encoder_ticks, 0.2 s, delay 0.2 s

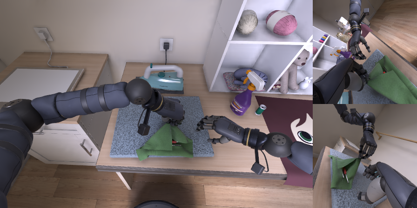R joints -1 73 -32 121 129 -15 -74, 410 -192 843, 27 44 -85, 50 69 52, 49, tips 15 15 124, 21 79 125, 4 79 125, -13 80 122, -28 82 109. L joints 67 26 -80 111 67 -58 -13, 439 -58 883, 21 -1 -98, 3 100 0, 0, tips 16 -47 121, 21 -56 125, 4 -55 124, -13 -52 122, -28 -54 109. Torso joints 662. Base. Head 0 50. Camera 127 0 1369, 64 0 -77, 0 -100 0
2040,2884,1679,3427,3513,1881,1201,49,15,15,124,21,79,125,4,79,125,-13,80,122,-28,82,109,2810,2342,1141,3306,2806,1386,1894,0,16,-47,121,21,-56,125,4,-55,124,-13,-52,122,-28,-54,109,662,0,0,2048,2048,2618

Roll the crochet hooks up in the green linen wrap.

2231,2943,1429,3479,3355,2014,1400,51,15,14,124,21,79,125,4,79,125,-13,80,122,-28,83,109,2812,2335,1144,3270,2832,1392,1862,0,17,-54,118,20,-49,123,4,-53,123,-13,-53,122,-28,-54,109,662,0,0,2048,2048,2616
